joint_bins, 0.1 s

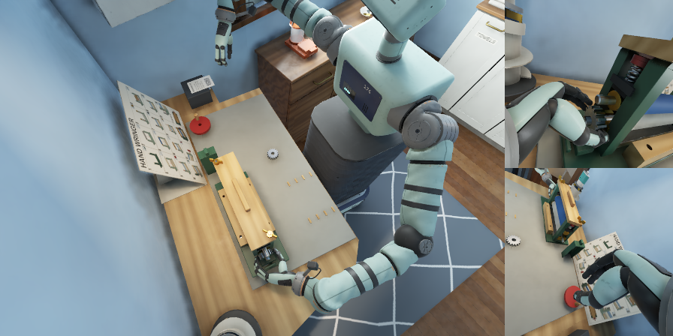R joints 56 94 -16 111 135 -90 26, 452 -306 316, 0 0 -100, 76 65 0, 23, tips 13 22 104, 17 58 105, 3 57 105. L joints 37 54 -20 65 142 -59 13, 605 310 77, 0 -91 -42, -100 0 0, 50, tips 12 -8 104, 17 -70 105, 3 -71 106. Torso joints 215. Base. Camera 642 394 875, -14 -43 -89, -91 42 -6

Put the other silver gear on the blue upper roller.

128 128 128 128 128 128 128 74 128 128 128 128 128 128 128 128 128 129 130 130 124 132 122 129 162 128 128 128 128 128 128 128 127 128 128 128 128 128
